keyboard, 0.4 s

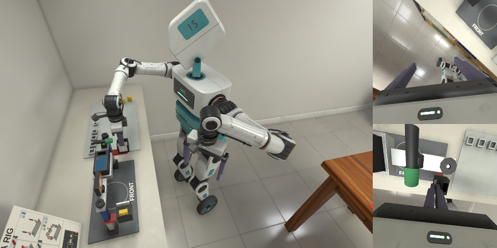R -303 771 696, -1 100 0, -25 0 97, 5. L 89 640 456, 0 100 0, -88 0 48, 128. Base. Camera 989, 3 67 74, 100 -4 0

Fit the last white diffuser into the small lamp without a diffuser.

R> f3 w1 x5
